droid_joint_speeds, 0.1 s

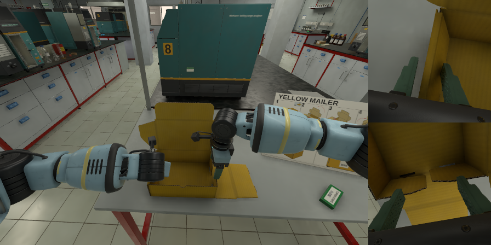R joints 108 28 -98 94 86 -80 -22, 502 -108 936, 3 1 -100, 100 0 3, 79. L joints 93 30 -93 113 37 -93 81, 507 131 909, 56 18 -81, 0 -98 -22, 35. Torso joints 463. Base. Camera 162 2 1395, 80 2 -60, 2 -100 0

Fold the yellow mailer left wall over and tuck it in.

[0.02, 0.00, 0.01, 0.01, 0.01, -0.02, 0.01, 0.28, 0.00, -0.03, -0.18, -0.09, -0.09, 0.13, 0.09, 0.69, -0.006, 0.000, 0.000, 0.00]
